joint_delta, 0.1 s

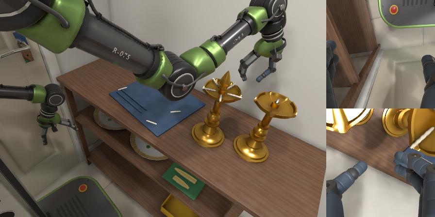R joints 10 45 75 -17 -92 -153, 710 -356 1083, -10 9 -99, -73 67 13, 42, tips 0 -30 145, 12 29 146, -12 29 147. L joints -11 -35 100 0 -95 0, 159 206 677, 17 -3 -99, -97 17 -17, 126, tips 0 75 145, 12 -74 147, -12 -74 147. Torso joints 674. Base. Camera 30 -569 1466, 55 51 -67, 72 -69 7

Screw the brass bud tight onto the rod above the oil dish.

R429493482487501553501t500500500i500500500m500500500 L500499501500500500500
